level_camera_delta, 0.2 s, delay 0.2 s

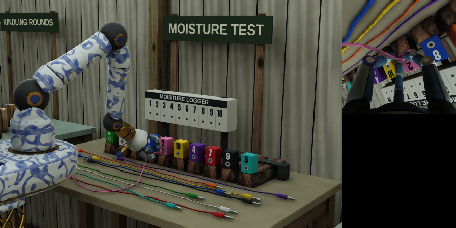R -65 510 1957, 58 59 56, 4 -71 71, 20, tips 0 -18 146, 16 9 147, -16 9 146. Base. Camera 1364, 0 18 98, 100 -1 0

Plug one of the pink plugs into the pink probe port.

R499502499516500499501t500500500i500499500m500500500 B500500500
